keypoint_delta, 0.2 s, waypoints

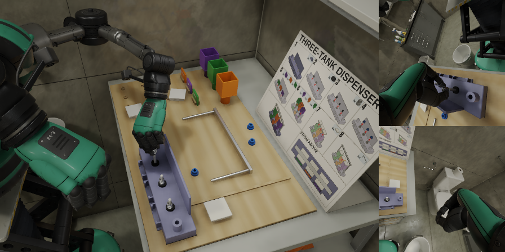R -142 408 292, 0 100 1, 95 1 -31, 0, tips 16 37 123, 17 49 125, 7 44 68, -10 41 61, -22 40 55. L -93 632 595, 21 97 -10, 45 0 89, 2, tips 16 -33 124, 16 -57 126, 6 -44 64, -10 -41 58, -22 -41 52. Base. Camera 729, 0 68 73, 100 0 0

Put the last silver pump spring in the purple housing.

R500500500t500502499i500501500m500500500r500500500l500500500 L500505499498501496502501504t501493498i501507497m500500500r500501501l501501501 B500500500
